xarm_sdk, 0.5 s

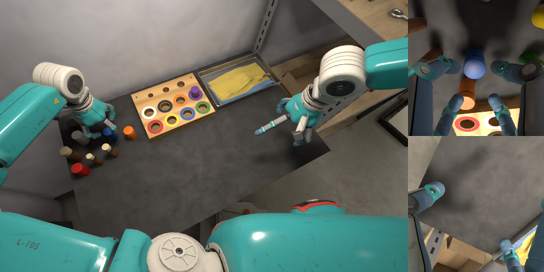R 370 1 171, 1 0 -100, 95 30 1, 92, tips 0 -53 123, 96 0 108, 0 52 123, -96 0 109. L 391 549 87, 0 -1 -100, 44 90 -1, 49, tips 0 31 123, 31 0 123, 0 -31 123, -31 0 123. Base. Camera 122 248 642, 41 -3 -91, 2 -100 4
right.set_servo_cartesian([369.6, 0.7, 171.3, 179.6, 0.1, 107.7])
right.set_gripper_position(620)
right.move_thumb(0.0, -53.0, 122.9)
right.move_index(96.4, 0.0, 108.4)
right.move_middle(0.0, 52.4, 123.4)
right.move_ring(-95.7, 0.0, 109.1)
left.set_servo_cartesian([390.7, 548.5, 87.2, -179.5, 0.4, 154.0])
left.set_gripper_position(328)
left.move_thumb(0.0, 31.1, 122.9)
left.move_index(31.5, 0.0, 122.9)
left.move_middle(0.0, -30.9, 122.7)
left.move_ring(-31.2, 0.0, 123.2)
base.move(0.0, 0.0, 0.0)

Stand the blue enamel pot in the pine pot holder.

right.set_servo_cartesian([369.5, 0.6, 171.3, 179.6, 0.0, 107.7])
right.set_gripper_position(623)
right.move_thumb(0.0, -53.0, 123.3)
right.move_index(96.1, 0.0, 108.6)
right.move_middle(0.0, 52.7, 123.4)
right.move_ring(-96.7, 0.0, 108.5)
left.set_servo_cartesian([389.3, 549.0, 75.8, -179.8, 0.7, 153.0])
left.move_thumb(0.0, 31.2, 122.9)
left.move_index(31.6, 0.0, 122.9)
left.move_middle(0.0, -31.0, 122.7)
left.move_ring(-32.1, 0.0, 122.6)
base.move(0.3, 0.0, 0.0)
